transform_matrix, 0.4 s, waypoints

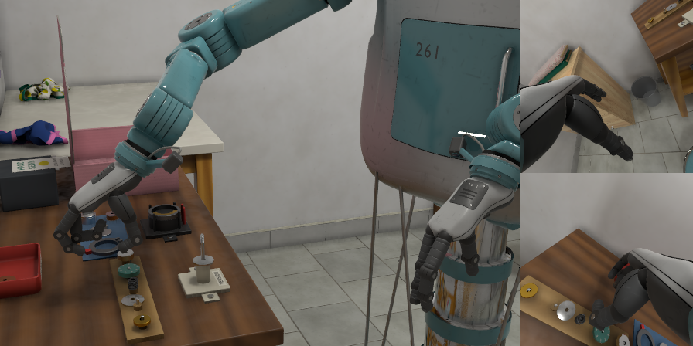R 555 -285 877, 5 11 -99, 89 -45 0, 31, tips 16 14 110, 16 76 108, 6 44 74. L 280 119 899, 0 0 -100, -100 0 0, 96, tips 15 12 123, 21 -106 124, 4 -106 125. Camera 952 517 1306, -63 -71 -33, -75 66 0
right matrix: 0.446 0.893 0.055 0.555 0.887 -0.450 0.105 -0.285 0.118 0.002 -0.993 0.877; gripper: 0.031; thumb: 0.016 0.014 0.110; index: 0.016 0.076 0.108; middle: 0.006 0.044 0.074
left matrix: 0.000 -1.000 0.000 0.280 -1.000 0.000 0.000 0.119 0.000 0.000 -1.000 0.899; gripper: 0.096; thumb: 0.015 0.012 0.123; index: 0.021 -0.106 0.124; middle: 0.004 -0.106 0.125

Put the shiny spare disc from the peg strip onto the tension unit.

right matrix: 0.277 0.961 0.014 0.532 0.958 -0.277 0.068 -0.247 0.070 -0.005 -0.998 0.831; gripper: 0.028; thumb: 0.016 0.016 0.107; index: 0.016 0.076 0.107; middle: 0.006 0.043 0.074
left matrix: 0.000 -1.000 0.000 0.280 -1.000 0.000 0.000 0.120 0.000 0.000 -1.000 0.900
